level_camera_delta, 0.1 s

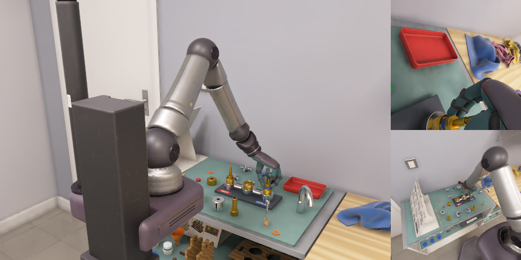R 270 634 1247, -1 99 -13, 100 0 -6, 18, tips 15 30 124, 23 62 125, 7 63 125, -11 43 56, -22 42 51. Base. Camera 724, 0 32 95, 100 1 0

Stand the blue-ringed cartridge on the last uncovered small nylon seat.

R501504500500500500502t500498500i500502500m500502500r500500500l500500500 B500500500
